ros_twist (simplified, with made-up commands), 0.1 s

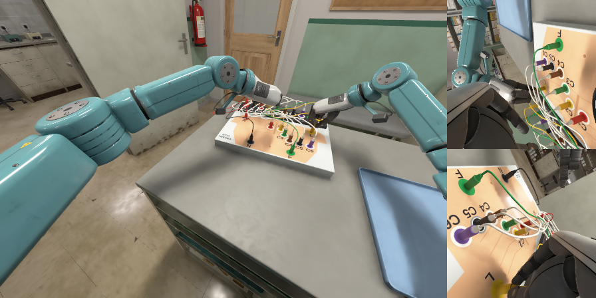R 676 -346 72, 29 -11 -95, 39 92 1, 0, tips 13 38 124, 16 55 125, 7 44 66. L 675 -149 163, 77 -32 -56, 39 92 0, 8, tips 15 -31 124, 15 -63 126, 7 -43 74. Base. Head 0 43. Camera 201 1 390, 73 0 -68, 0 -100 0

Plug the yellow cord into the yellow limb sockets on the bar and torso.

right_twist: {linear: {x: 0.001, y: -0.007, z: -0.003}, angular: {x: 0.00, y: 0.00, z: 0.00}}
right_gripper: {position: 0.000}
right_thumb: {thumb_x: -0.003, thumb_y: -0.017, thumb_z: 0.007}
right_index: {index_x: 0.002, index_y: 0.014, index_z: 0.004}
right_middle: {middle_x: 0.000, middle_y: -0.002, middle_z: 0.015}
left_twist: {linear: {x: 0.000, y: 0.000, z: 0.000}, angular: {x: 0.00, y: 0.00, z: 0.00}}
left_gripper: {position: 0.008}
left_thumb: {thumb_x: 0.000, thumb_y: 0.000, thumb_z: 0.000}
left_index: {index_x: 0.000, index_y: 0.000, index_z: 0.000}
left_middle: {middle_x: 0.000, middle_y: 0.000, middle_z: 0.000}
cmd_vel: {linear: {x: 0.000, y: 0.000}, angular: {z: 0.00}}
head: {pan: 0.00, tilt: 0.00}
